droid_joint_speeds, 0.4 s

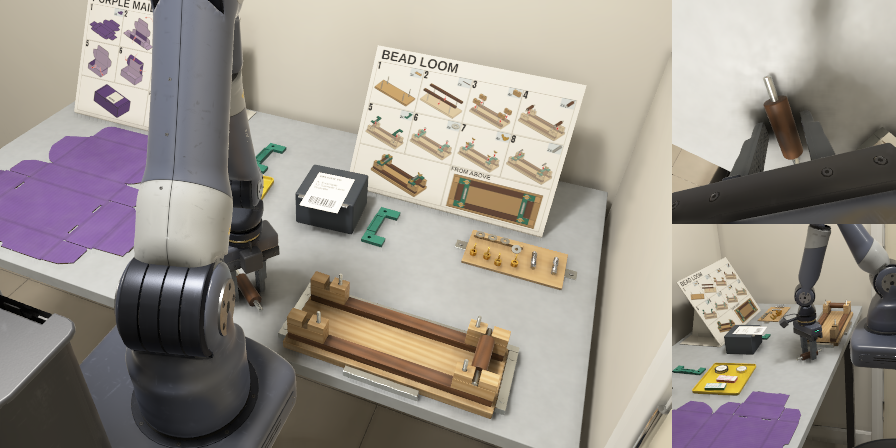R joints -16 40 123 0 17 -36, 327 78 16, -1 0 -100, 79 -61 0, 39. Torso joints 539. Base. Camera -317 -341 789, 72 28 -64, 38 -92 2

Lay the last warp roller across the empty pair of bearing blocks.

[0.00, 0.00, 0.00, 0.00, 0.00, 0.00, 1.00, 0.000, 0.000, 0.000, 0.000]
